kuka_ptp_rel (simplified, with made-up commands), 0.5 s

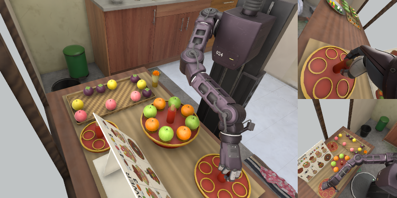R joints 76 -20 -93 55 58 -52 35, 486 297 77, 0 0 -100, 65 76 0, 25, tips 13 20 104, 20 58 105, 5 58 105, -8 34 53, -17 33 48. Torso joints 648. Base. Camera 903 325 659, -51 -53 -67, -75 66 6

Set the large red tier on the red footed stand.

PTP_REL {A1 6.87, A2 3.62, A3 5.10, A4 9.06, A5 1.99, A6 -8.41, A7 4.12}
GRIP(10.2)
SET_index({index_x -0.3, index_y 0.2, index_z -0.9})
SET_ring({ring_x 0.1, ring_y -0.1, ring_z -2.3})
SET_little({little_x -0.5, little_y 0.0, little_z -2.0})
